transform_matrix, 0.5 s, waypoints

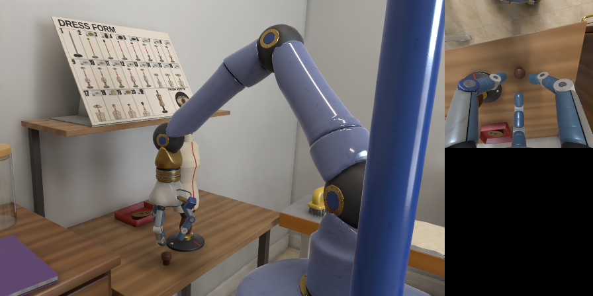R 513 91 76, 0 1 -100, 40 92 1, 40, tips 0 -32 146, 23 13 145, -23 13 145. Base. Camera -236 502 492, 78 -59 -21, -60 -80 4
matrix: -0.918 0.397 0.001 0.513 0.397 0.918 0.007 0.091 0.002 0.006 -1.000 0.076; gripper: 0.040; thumb: 0.000 -0.032 0.146; index: 0.023 0.013 0.145; middle: -0.023 0.013 0.145
base: 0.000 0.000 0.000

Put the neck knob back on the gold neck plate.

matrix: -0.917 0.398 0.002 0.514 0.398 0.917 0.007 0.093 0.001 0.007 -1.000 0.058; gripper: 0.050; thumb: 0.000 -0.033 0.147; index: 0.029 0.016 0.146; middle: -0.029 0.017 0.146
